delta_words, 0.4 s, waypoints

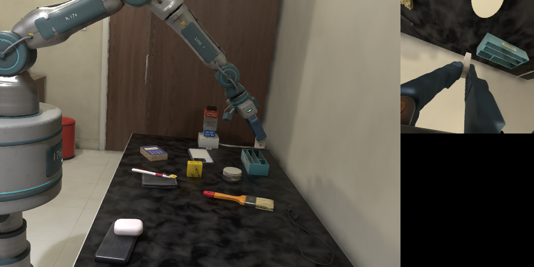R 240 330 1223, 57 81 12, -18 -1 98, 11. Base. Camera 1309, 3 27 96, 99 -10 0

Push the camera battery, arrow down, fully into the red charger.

R left 59 up 43 away 130 cw 2 tipleft 1 close 11 B500500500
